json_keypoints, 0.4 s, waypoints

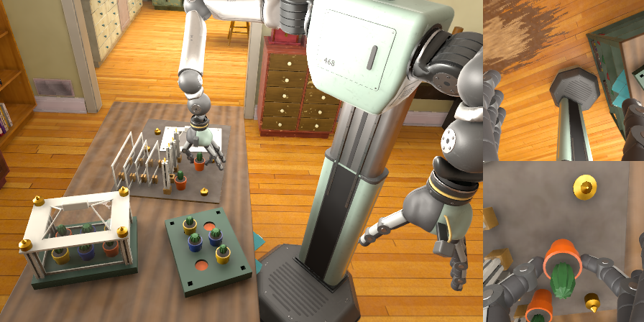R 342 -371 63, 0 0 -100, -64 77 0, 35, tips 0 -28 145, 23 85 142, 0 25 146, -23 84 143. L 448 382 378, -1 0 -100, 40 -92 0, 126, tips 0 76 145, 23 -74 147, 0 -74 147, -23 -74 147. Base. Camera 931 440 847, -56 -56 -61, -74 67 6
{"right": {"points": [342.1, -371.6, 183.2, 360.3, -392.4, 63.2, 324.7, -350.0, 63.2], "thumb": [0.0, -28.3, 144.7], "index": [23.0, 85.0, 142.1], "middle": [0.0, 24.8, 146.4], "ring": [-23.0, 83.8, 142.6]}, "left": {"points": [448.9, 381.4, 497.7, 477.6, 314.8, 377.4, 418.6, 448.5, 378.1], "thumb": [0.0, 75.7, 144.9], "index": [23.0, -74.1, 146.5], "middle": [0.0, -74.1, 146.5], "ring": [-23.0, -74.1, 146.5]}, "base": [0.0, 0.0, 0.000]}

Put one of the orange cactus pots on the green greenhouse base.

{"right": {"points": [383.0, -303.6, 207.1, 394.7, -320.4, 87.2, 370.2, -288.2, 87.1], "thumb": [0.0, -17.9, 141.8], "index": [23.0, 82.0, 143.1], "middle": [0.0, 9.9, 141.4], "ring": [-23.0, 78.8, 144.5]}, "left": {"points": [449.4, 382.0, 497.4, 478.1, 315.3, 377.1, 419.2, 449.0, 377.7]}, "base": [0.0, -0.1, 0.000]}
